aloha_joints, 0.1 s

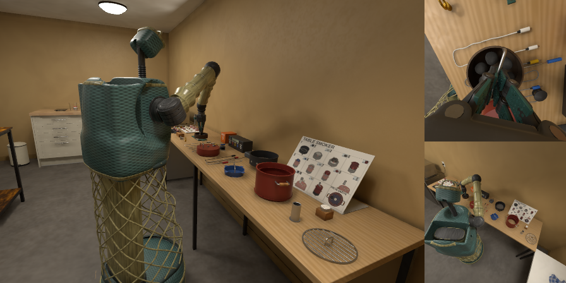R joints 122 -7 38 82 -38 -51 23, 777 162 146, 0 0 -100, 50 -87 0, 5. Torso joints 719. Base. Camera -742 -1105 545, 78 58 -24, 60 -80 3
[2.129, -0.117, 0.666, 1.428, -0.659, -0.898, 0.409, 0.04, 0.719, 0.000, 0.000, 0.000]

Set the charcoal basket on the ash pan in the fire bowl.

[2.125, -0.086, 0.698, 1.418, -0.694, -0.936, 0.250, 0.00, 0.719, 0.000, 0.000, 0.000]
